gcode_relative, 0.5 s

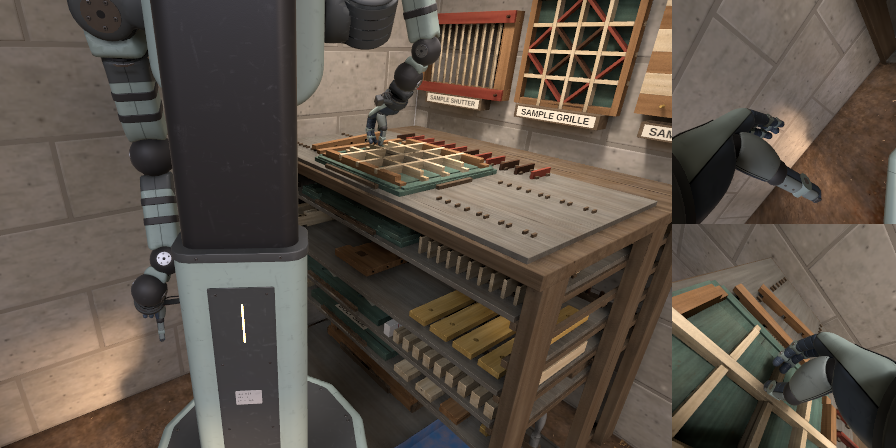R 408 -314 898, 0 0 -100, 91 42 0, 20, tips 13 23 104, 20 55 105, 5 56 105, -8 34 55. L 155 257 490, 7 3 -100, -90 -42 -7, 81, tips 13 10 103, 18 -89 104, 3 -89 105, -11 -90 102. Base. Camera -739 -89 1150, 91 -9 -40, -9 -100 3

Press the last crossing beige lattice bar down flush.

T1 G91 G1 X-0.7 Y0.0 Z-18.6 A0.0 B0.0 C0.0 S19.7
T2 G91 G1 X-0.4 Y0.2 Z0.1 A-0.1 B-0.1 C0.0 S80.6
